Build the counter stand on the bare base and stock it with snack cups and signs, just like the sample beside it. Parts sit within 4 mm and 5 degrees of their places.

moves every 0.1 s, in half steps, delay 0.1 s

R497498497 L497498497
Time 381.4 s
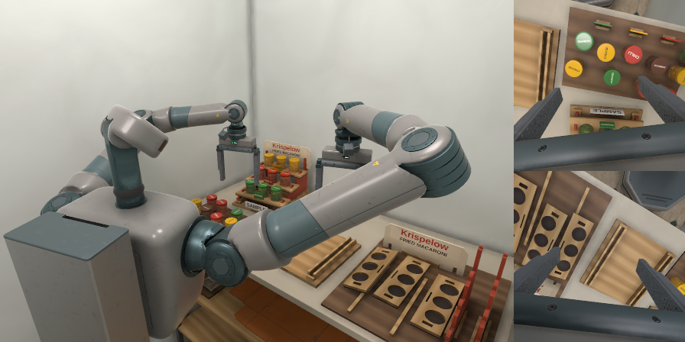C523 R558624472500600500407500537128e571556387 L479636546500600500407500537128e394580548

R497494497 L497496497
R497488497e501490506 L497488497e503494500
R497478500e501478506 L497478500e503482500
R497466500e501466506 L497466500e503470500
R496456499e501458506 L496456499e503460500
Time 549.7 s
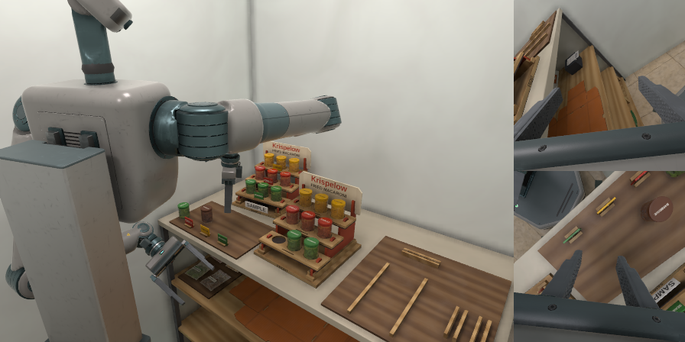C523 R463659541490599502501498600058e539564507 L447694472577544453436550442128e344653437

R387508574500516506500
R389506575502516507500
R390506573500516506500
R390508573500514506500
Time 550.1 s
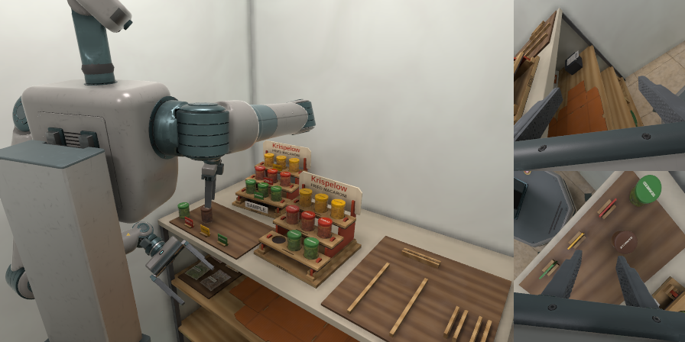C523 R443661555487599502510499599058e522569518 L447694472577544453436550442128e344653437

R392510573501514504500
R400512567503514505500
R411516558503512505500e409520530
R434516544503510505500
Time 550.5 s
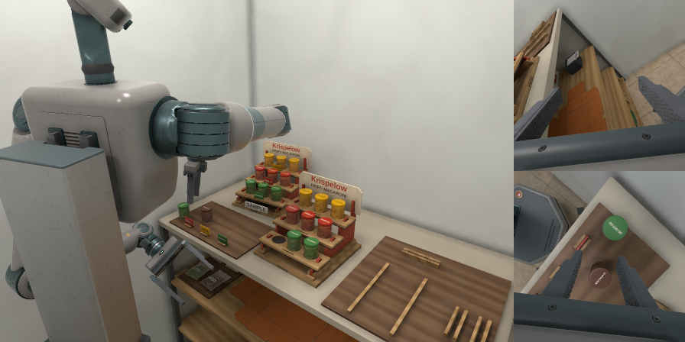C523 R425663567485599502519500598058e505573526 L447694472577544453436550442128e344653437

R458516529
R479512512
R492506504
hold
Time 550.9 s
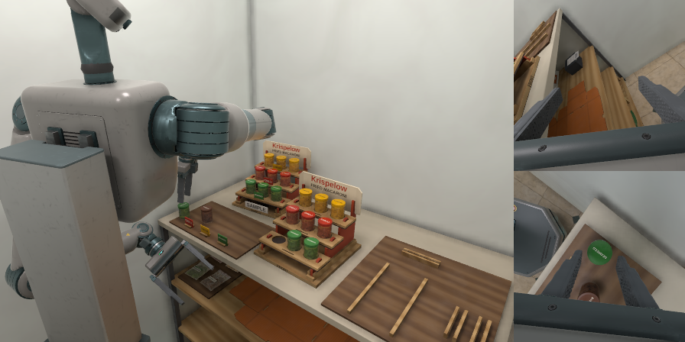C523 R417666572483598503522500598058e498575527 L447694472577544453436550442128e344653437

hold
hold
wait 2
R503498497
hold
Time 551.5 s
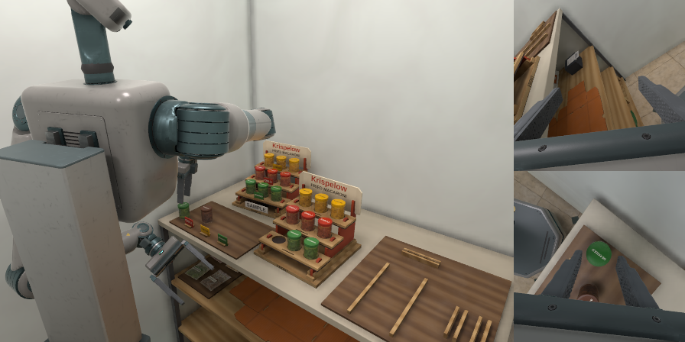C523 R418666573483598504522500598058e498575527 L447694472577544453436550442128e344653437

R503498497
hold
hold
R499510497
R496522499500502500500
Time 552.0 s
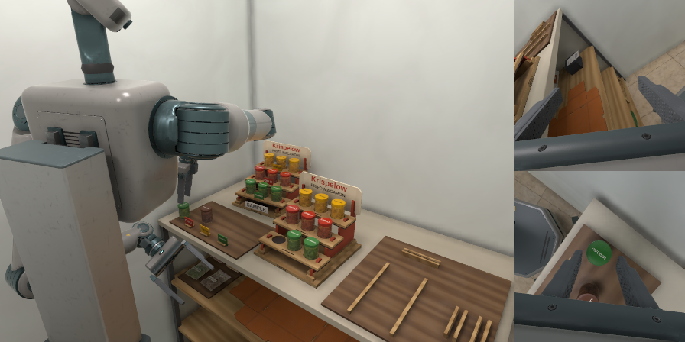C523 R418666573483598504522500598058e499576527 L447694472577544453436550442128e344653437

R494538498
R492544500
R492542498
R492530498
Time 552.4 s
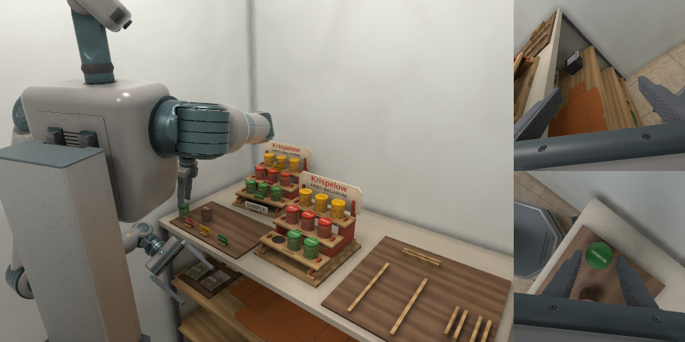C523 R417673573483598504523500597058e496580527 L447694472577544453436550442128e344653437

R495518496
hold
hold
hold
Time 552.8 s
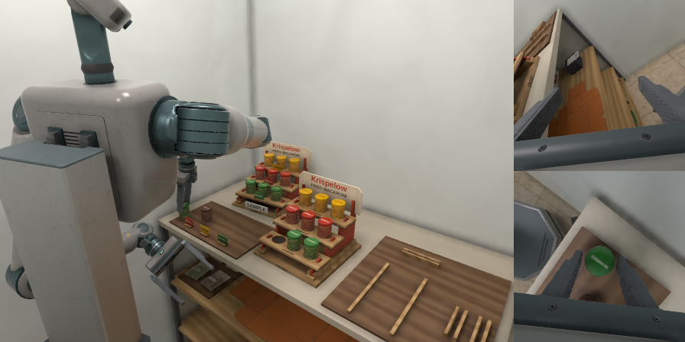C523 R416676573483598504523500597058e495582526 L447694472577544453436550442128e344653437

R503498499500500500485
hold
hold
hold
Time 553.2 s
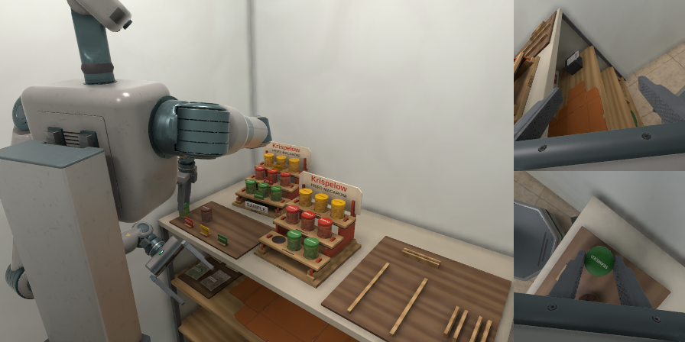C523 R416676573483598504523500597047e495582526 L447694472577544453436550442128e344653437

R499494497500500500495
R499480497
R501460496
R510432486500494500500
R523412474501488498500
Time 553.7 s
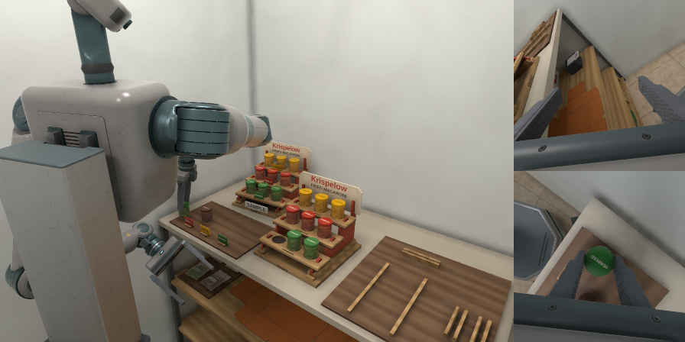C523 R416672573483598504523500597047e497579527 L447694472577544453436550442128e344653437

R543412448501476498500
R564426428499466496500
R579450413499456496500
R588470410499452496500
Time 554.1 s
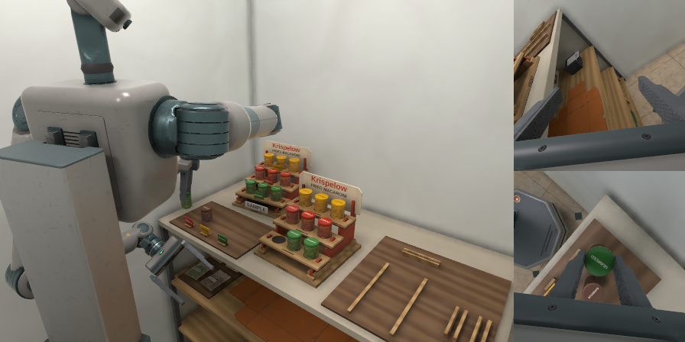C523 R424658564484599503508499600047e510569525 L447694472577544453436550442128e344653437

R591488409499452496500
R595496410499452496500
R596500412497452495500e586480453
R597500417497452497500e582480450
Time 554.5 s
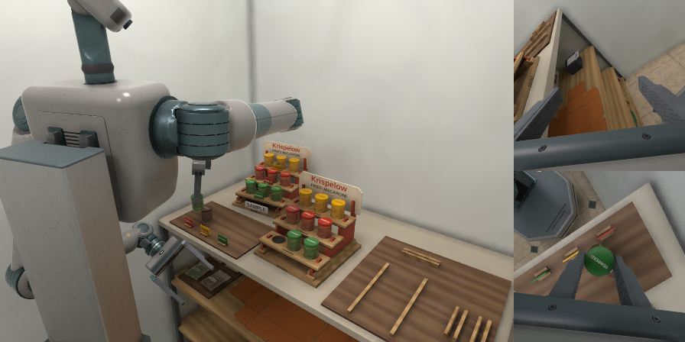C523 R440656549486599499479498598047e526565517 L447694472577544453436550442128e344653437

R598500421497452497500e582480446
R599500424499452497500e581478441
R602500427499452497500
R603500429498452499500
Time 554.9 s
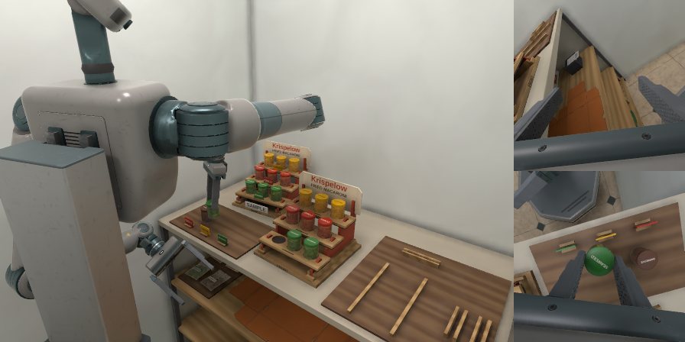C523 R457656536489599495452499588047e540561507 L447694472577544453436550442128e344653437

R604498434496452499500
R605498436496452499500
R607498439496452499500
R608498441496452499500e565476419
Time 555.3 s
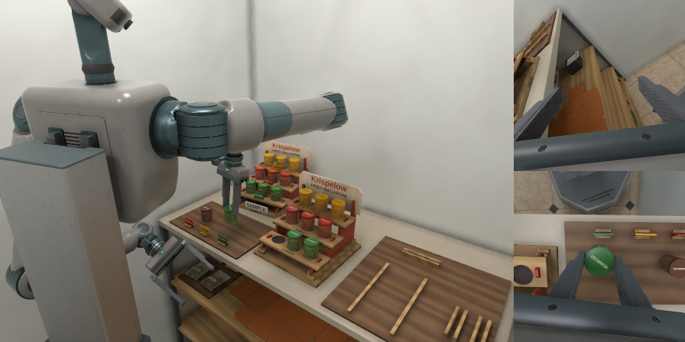C523 R475656524491599491429500570047e553559493 L447694472577544453436550442128e344653437

R611498444496452501500e562476414
R612500449496452501500e556480415
R613502453496454501500e552482413
R610504456497454501500e545486415
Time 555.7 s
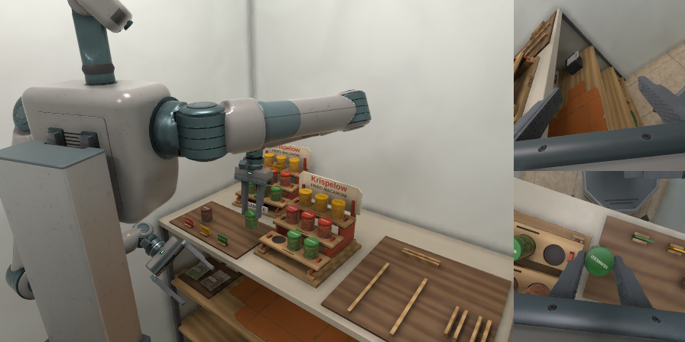C523 R495656515493599486412501547047e564555478 L447694472577544453436550442128e344653437

R598510461497460501500e534488429
R580514470497466501500e526496443
R552520481498478499500
R528524490498488499500
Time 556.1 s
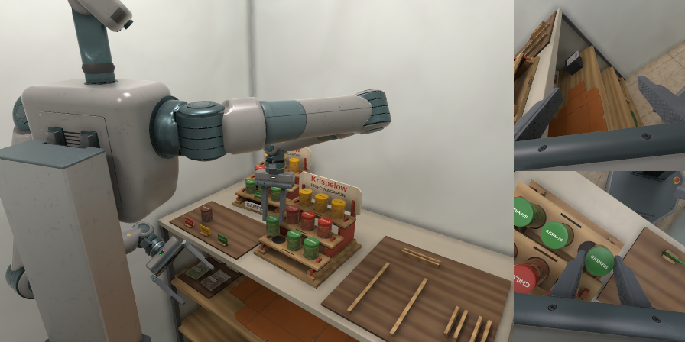C523 R512658509495599484403500526047e569554466 L447694472577544453436550442128e344653437

hold
R501508498
hold
hold
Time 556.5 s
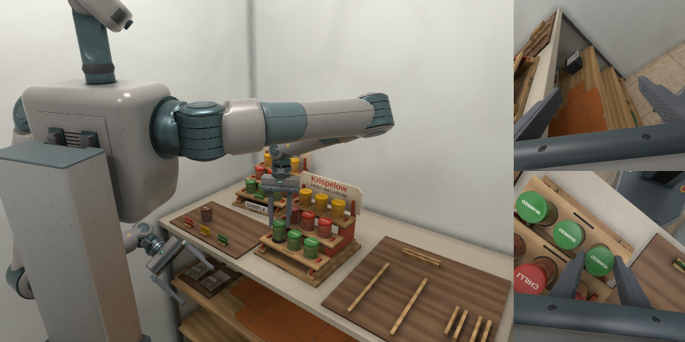C523 R514661508496598483403500523047e569555466 L447694472577544453436550442128e344653437

hold
R498498499
hold
R496498501
R493498502
